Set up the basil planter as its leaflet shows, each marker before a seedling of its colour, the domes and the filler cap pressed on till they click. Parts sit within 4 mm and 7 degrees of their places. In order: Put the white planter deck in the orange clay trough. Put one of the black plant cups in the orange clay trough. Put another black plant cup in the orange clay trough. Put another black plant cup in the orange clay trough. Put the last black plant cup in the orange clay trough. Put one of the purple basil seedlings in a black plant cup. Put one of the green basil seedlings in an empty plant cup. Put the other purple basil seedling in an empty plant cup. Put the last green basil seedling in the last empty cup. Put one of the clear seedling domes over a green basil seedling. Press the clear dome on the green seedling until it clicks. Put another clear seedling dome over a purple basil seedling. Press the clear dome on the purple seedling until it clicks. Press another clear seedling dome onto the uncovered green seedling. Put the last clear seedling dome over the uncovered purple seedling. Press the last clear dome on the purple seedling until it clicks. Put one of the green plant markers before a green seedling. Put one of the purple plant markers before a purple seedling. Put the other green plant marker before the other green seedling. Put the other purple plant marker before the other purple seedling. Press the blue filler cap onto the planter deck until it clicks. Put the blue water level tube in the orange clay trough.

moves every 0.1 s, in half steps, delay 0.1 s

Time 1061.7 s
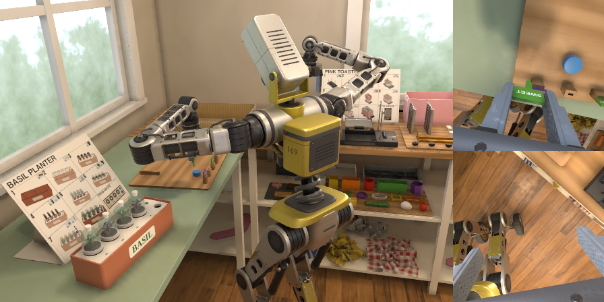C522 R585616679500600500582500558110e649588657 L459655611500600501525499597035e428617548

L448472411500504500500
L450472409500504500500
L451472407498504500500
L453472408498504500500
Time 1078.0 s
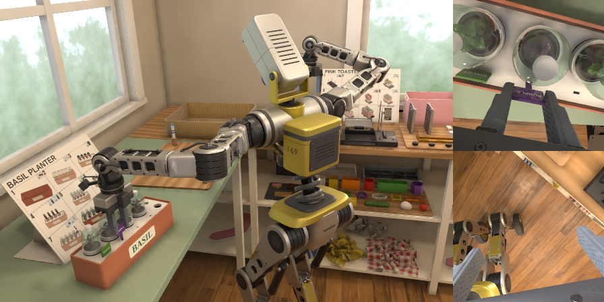C522 R585616679500600500582500558110e649588657 L415658494501600499542500591035e484600477

L502508500
L502510500
L500512498
L500512500
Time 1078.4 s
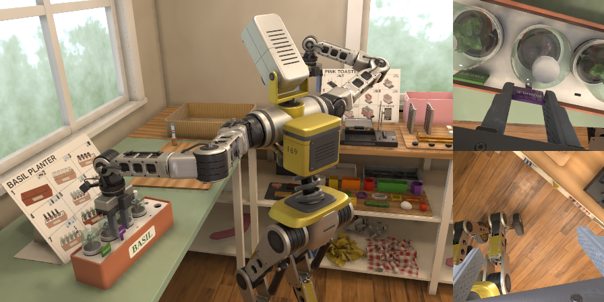C522 R585616679500600500582500558110e649588657 L415660494500600500542500591035e485601477

L500512500
L500512500
L500510500
L500510500
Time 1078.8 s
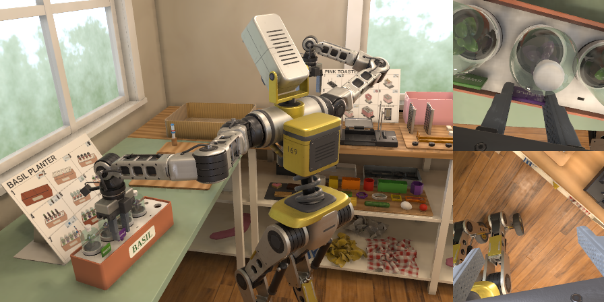C522 R585616679500600500582500558110e649588657 L415662494500600500542500591035e485601477

hold
L500502500
hold
hold
L500500500500500500511
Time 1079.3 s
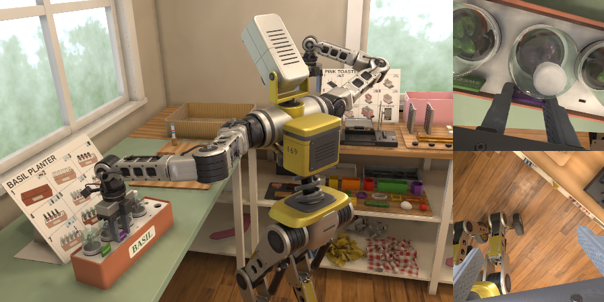C522 R585616679500600500582500558110e649588657 L415663494500600500542500591035e485602477

hold
hold
hold
L500490500
L500474500
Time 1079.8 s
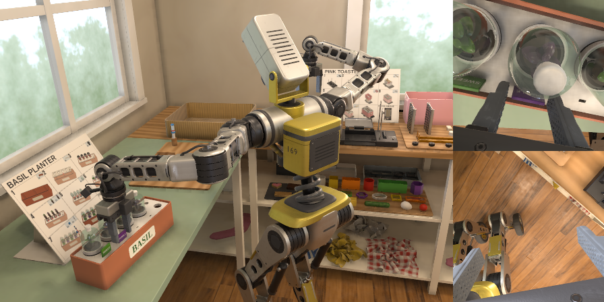C522 R585616679500600500582500558110e649588657 L415663494500600500542500591046e485602477

L500448500
L500418500
L504406517
L510414545e495480505
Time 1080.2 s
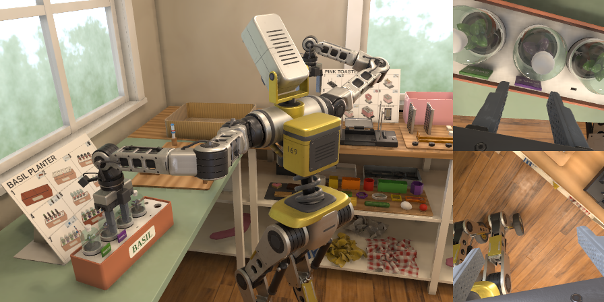C522 R585616679500600500582500558110e649588657 L415655494500600500543500590046e485598477

L515436573500498500500e489486506
L520462595500496500500e482492506
L524486606500496498500
L525502608502496498500
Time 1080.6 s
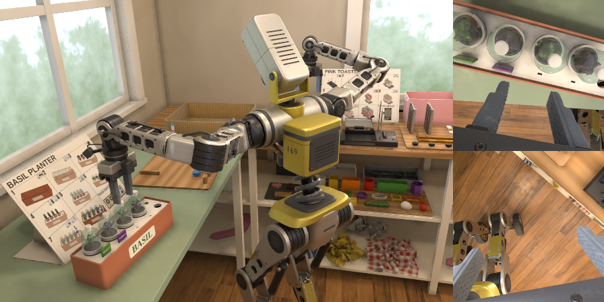C522 R585616679500600500582500558110e649588657 L418638509500600499541501591046e483595479

L527510608502496500500
L530516607500496500500
L530520607500496500500
L530520607502496500500
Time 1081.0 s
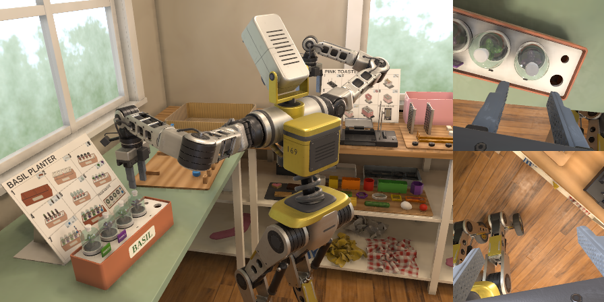C522 R585616679500600500582500558110e649588657 L425639532500600499538501592046e475594482

L532520605502496498500
L534520604502496498500e423522540
L534520604502496500500e417532551
L537520602502494500500e414538565
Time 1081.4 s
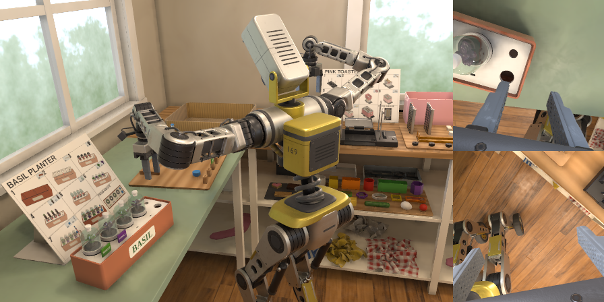C522 R585616679500600500582500558110e649588657 L431643552500600499536500593046e460596489

L539520603500494500503
L539520603500496500500
L539520601502496498500
L541520601502496498500
